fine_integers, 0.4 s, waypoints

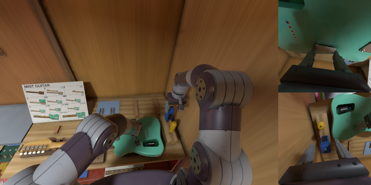R 430 -250 254, 1 0 -100, 0 100 0, 66. L 439 -17 95, 54 -2 -84, 1 100 -1, 57. Base. Camera 22 -9 809, 71 -7 -70, -10 -99 0
43018,-25025,25436,42,31276,0,6617,43917,-1652,9483,97,25693,-222,5740,0,0,0

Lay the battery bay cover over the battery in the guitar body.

43080,-25031,25405,40,31275,-12,6617,43857,-1718,8911,104,25708,-180,4948,3,-19,0
